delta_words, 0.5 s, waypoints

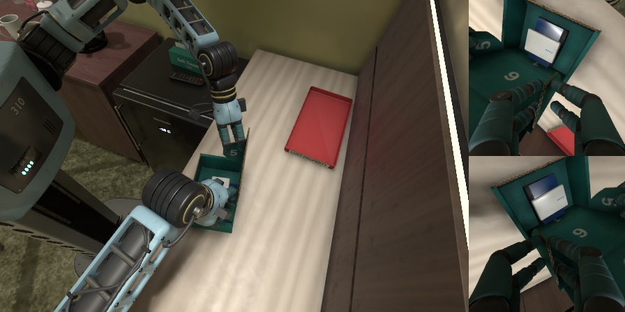R -8 507 190, 28 91 30, 47 -40 78, 7, tips 19 -13 130, 19 9 130, -19 11 130, -19 -9 129. L 17 507 358, 18 91 -37, -22 40 89, 9, tips 19 12 130, 19 -13 131, -19 -14 131, -19 13 131. Base. Camera 1534, 4 84 54, 100 -4 0

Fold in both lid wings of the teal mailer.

R left 3 near 17 tipnear 9 ccw 29 tipright 9 close 3t500501500i500499500m500496499r500501500 L right 2 away 17 tipaway 6 cw 29 tipright 12 close 1t500499500i500499500m500503499 B500500500
